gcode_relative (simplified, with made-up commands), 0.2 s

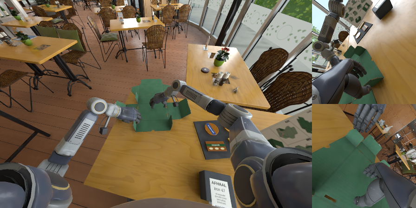R 570 -47 39, 13 0 -99, 1 100 0, 73, tips 15 3 125, 21 90 126, 4 91 126, -12 91 122, -27 93 108. L 421 121 97, 21 0 -98, 0 100 0, 33, tips 15 -23 125, 21 -71 125, 4 -71 125, -12 -72 122, -27 -74 109. Base. Head -3 52. Camera 109 -3 655, 62 -3 -78, -5 -100 0

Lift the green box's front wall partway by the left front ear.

T1 G91 G1 X-0.2 Y0.0 Z-2.2 A0.0 B0.0 C0.0 S73.2
T2 G91 G1 X-0.6 Y0.3 Z-2.8 A0.0 B0.0 C0.0 S33.2
